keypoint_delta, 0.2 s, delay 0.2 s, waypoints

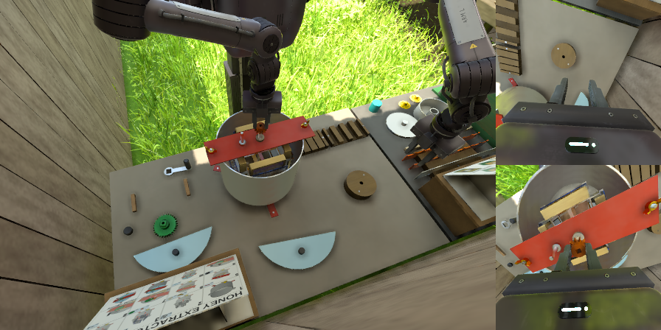R 33 612 534, -1 100 -1, 100 1 -3, 26. L 492 621 413, 0 100 1, 46 0 -89, 39. Base. Camera 945, -1 85 53, 100 1 0

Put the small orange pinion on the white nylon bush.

R498507499527500499475499501 L499500500 B500500500
